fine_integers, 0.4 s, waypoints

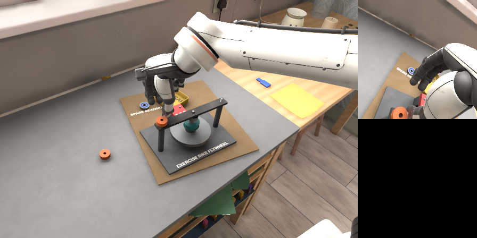R 608 225 144, 0 1 -100, 99 -10 0, 41, tips 16 35 176, 34 98 178, 9 98 178, -14 57 94, -30 55 84. Base. Camera 125 488 641, 59 -40 -70, -50 -86 7
60794,22535,14423,-23258,-20996,-69,4146,1629,3534,17619,3408,9819,17771,919,9802,17755,-1432,5727,9371,-3002,5498,8419,0,0,0

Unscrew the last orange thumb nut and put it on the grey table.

60019,24575,14418,-26095,-17444,2,3775,2243,3714,17657,3405,9812,17768,921,9805,17751,-1438,5728,9383,-3026,5521,8364,-3,9,1
